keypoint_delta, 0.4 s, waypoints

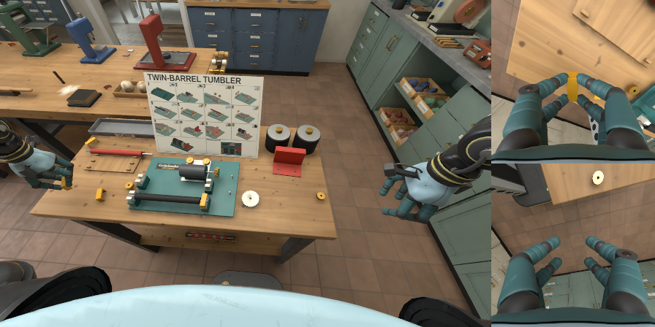R 361 407 174, 0 100 0, 29 0 96, 35, tips 19 -26 131, 19 26 131, -19 26 131, -19 -26 131. L -583 496 288, 0 100 0, 91 0 42, 9, tips 18 11 130, 19 -14 131, -19 -13 130, -19 12 130. Base. Camera 583, 0 81 58, 100 0 0

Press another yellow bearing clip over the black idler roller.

R500500500501500505498500496t500500500i500500500m500500500r500500500 L507491499493500494509500503t500472483i500542466m500541469r500461470 B500500500
